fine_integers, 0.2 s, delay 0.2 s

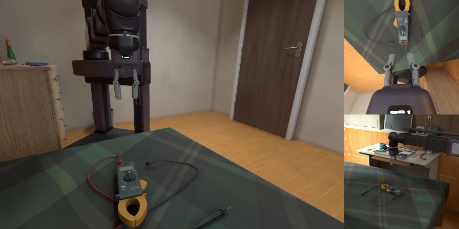R 599 504 261, 0 0 -100, 57 -82 0, 25. Camera 961 713 330, -93 -24 -28, -26 97 3
59892,50437,26093,-29978,-9358,-12,2547

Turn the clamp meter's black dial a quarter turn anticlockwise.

59880,50442,21285,-29974,-9356,-7,2548
